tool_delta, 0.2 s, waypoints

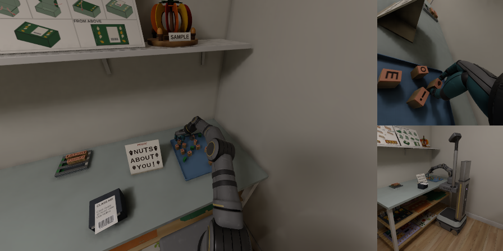R -65 645 649, -8 100 2, -95 -8 29, 11, tips 13 22 104, 13 54 105, 6 37 60. Base. Camera 676, 0 62 79, 100 0 0

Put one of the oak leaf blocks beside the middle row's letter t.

R500501494500500501489t501509498i501492498m500500497 B500500500
